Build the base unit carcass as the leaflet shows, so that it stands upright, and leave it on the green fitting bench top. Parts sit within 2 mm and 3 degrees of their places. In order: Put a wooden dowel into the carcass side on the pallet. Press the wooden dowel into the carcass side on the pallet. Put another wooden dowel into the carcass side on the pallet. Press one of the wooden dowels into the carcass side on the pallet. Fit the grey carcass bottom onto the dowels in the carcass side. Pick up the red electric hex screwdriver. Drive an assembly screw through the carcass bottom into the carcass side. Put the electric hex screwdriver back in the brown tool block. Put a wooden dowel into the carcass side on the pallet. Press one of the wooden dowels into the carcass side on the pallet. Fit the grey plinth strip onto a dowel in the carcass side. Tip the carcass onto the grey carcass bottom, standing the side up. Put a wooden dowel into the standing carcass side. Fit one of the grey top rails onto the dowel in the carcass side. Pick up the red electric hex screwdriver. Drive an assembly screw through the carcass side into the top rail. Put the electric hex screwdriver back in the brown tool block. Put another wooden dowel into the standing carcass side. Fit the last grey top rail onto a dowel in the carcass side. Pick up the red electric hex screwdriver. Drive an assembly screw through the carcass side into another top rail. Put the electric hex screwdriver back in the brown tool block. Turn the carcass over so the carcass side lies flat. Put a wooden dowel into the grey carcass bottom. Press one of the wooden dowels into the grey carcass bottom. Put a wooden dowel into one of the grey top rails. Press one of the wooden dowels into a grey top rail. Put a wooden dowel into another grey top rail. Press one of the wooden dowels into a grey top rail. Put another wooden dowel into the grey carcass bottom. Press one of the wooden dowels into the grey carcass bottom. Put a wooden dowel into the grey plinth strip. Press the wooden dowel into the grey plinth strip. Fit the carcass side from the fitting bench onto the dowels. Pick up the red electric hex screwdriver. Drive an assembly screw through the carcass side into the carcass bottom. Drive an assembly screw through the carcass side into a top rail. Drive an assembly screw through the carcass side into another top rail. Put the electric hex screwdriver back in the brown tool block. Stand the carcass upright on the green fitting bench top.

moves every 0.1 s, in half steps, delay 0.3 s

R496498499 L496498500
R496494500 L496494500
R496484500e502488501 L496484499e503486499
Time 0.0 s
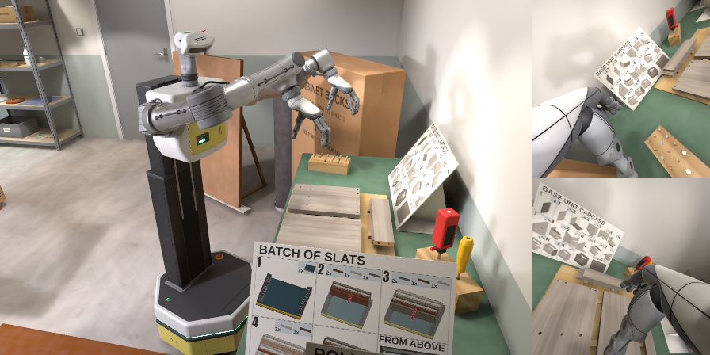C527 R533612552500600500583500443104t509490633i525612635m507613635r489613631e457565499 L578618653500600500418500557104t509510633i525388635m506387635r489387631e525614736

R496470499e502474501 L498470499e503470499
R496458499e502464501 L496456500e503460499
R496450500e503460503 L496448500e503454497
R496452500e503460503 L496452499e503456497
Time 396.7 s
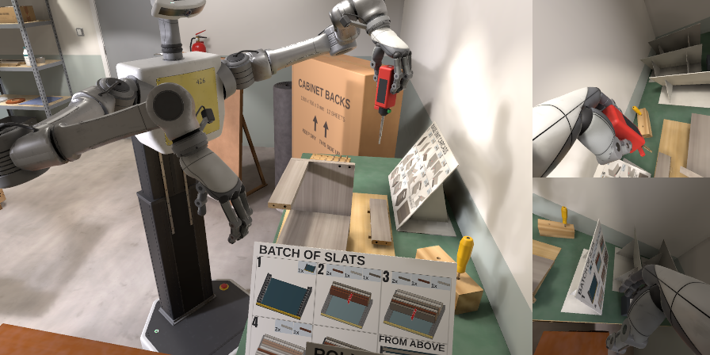C527 R472594400488598513578517440080t511503634i525599636m507599635r489599632e371563418 L579557498498600499447500585035t515472633i522421636m505421635r488434630e567538605

hold
hold
hold
hold
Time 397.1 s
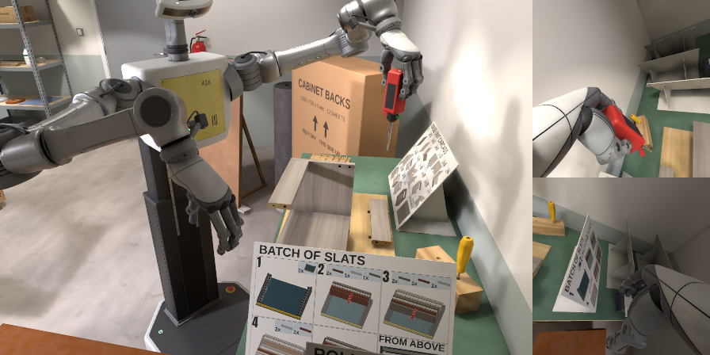C527 R470594396489598514576517438080t511503634i525599636m507599635r489600632e370563417 L580557491498600499449500586035t515472633i522421636m505421635r488434630e571538598

hold
hold
hold
hold
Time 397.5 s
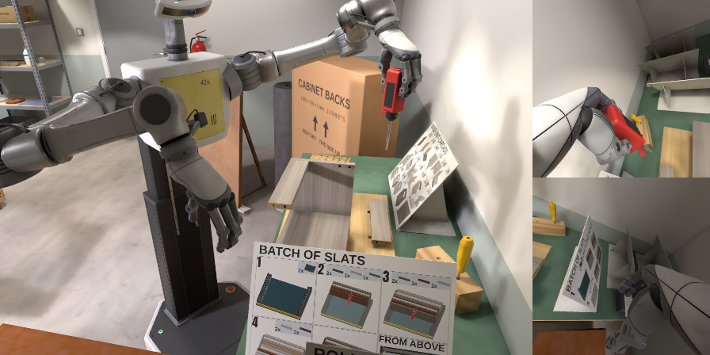C527 R470594397489598514576517438080t511503634i525599636m507599635r489599632e370563417 L580557491498600499449500586035t515472633i522421636m505421635r488434630e571539598

L509518493500486500500
L526544478500472500500
L538564463500462500500
L543574456500454500500
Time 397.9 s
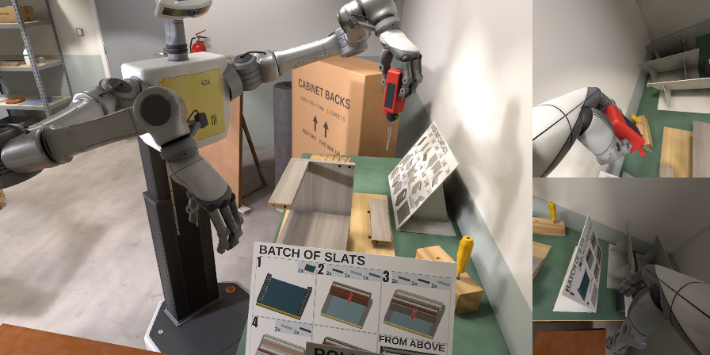C527 R470594397489598513576517438080t511503634i525599636m507599635r489599632e370563417 L581559491498600499445500584035t515472633i522421636m505421635r488434630e571539597

L545578455499450497500
R497498503 L544578459499450497500
L543578461499452497500
L544578459499450497500e495540419
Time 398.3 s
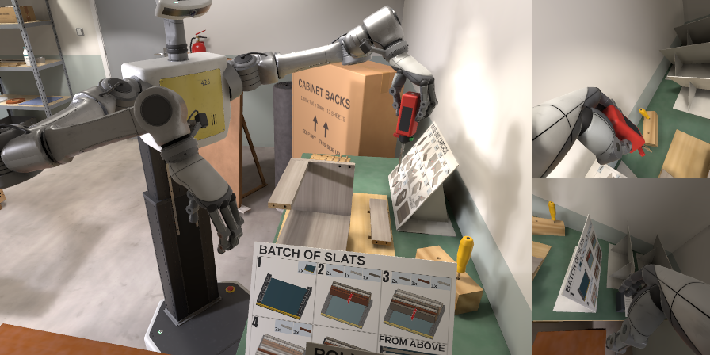C527 R470594396489598514576517438080t511503634i525599636m507599635r489599632e370563417 L590575481498600499421499562035t515472633i522421636m505421635r488434630e573547586

L544580457501450498500e489538412
L545580455501450498500
L547580456499450497500
L544578459499452497500
